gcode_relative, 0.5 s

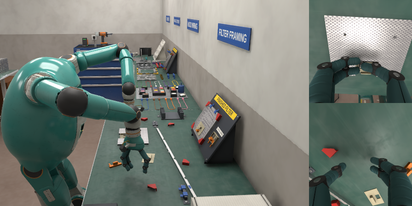R 398 -305 55, 5 -3 -100, -84 54 -6, 57, tips 0 -43 146, 12 31 147, -12 31 147. L 365 146 41, 0 0 -100, 0 -100 0, 1, tips 0 10 129, 12 -8 130, -12 -8 131. Base. Camera 410 -1377 676, 6 95 -30, 100 -6 0

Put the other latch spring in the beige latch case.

T1 G91 G1 X-32.9 Y37.3 Z3.4 A0.8 B2.1 C47.5 S23.6
T1 M100 (thumb) 0.0 18.6 0.1
T1 M100 (index) 0.0 -8.8 0.1
T1 M100 (middle) 0.0 -8.5 0.1
T2 G91 G1 X-34.7 Y-32.5 Z1.6 A-0.1 B0.1 C0.0 S0.0
